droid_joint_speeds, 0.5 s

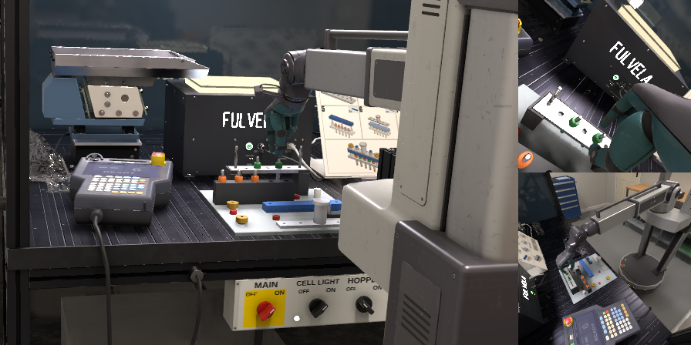R joints -4 85 245 -6 -47 6, 887 59 114, 3 -4 -100, 100 -1 3, 11, tips 15 26 122, 15 69 123, 7 36 87, -9 32 79, -18 32 70. Torso joints 673. Base. Camera -885 638 509, 93 -29 -23, -28 -96 6

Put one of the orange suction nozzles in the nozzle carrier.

[-0.22, 0.00, -0.065, -0.11, -0.06, 0.28, 0.88, 0.000, 0.000, 0.000, 0.000, 0.000, 0.000, 0.000, 0.000, 0.000, 0.000, 0.000, 0.000, 0.000, 0.000, 0.000, 0.000, 0.000, 0.000, 0.000]
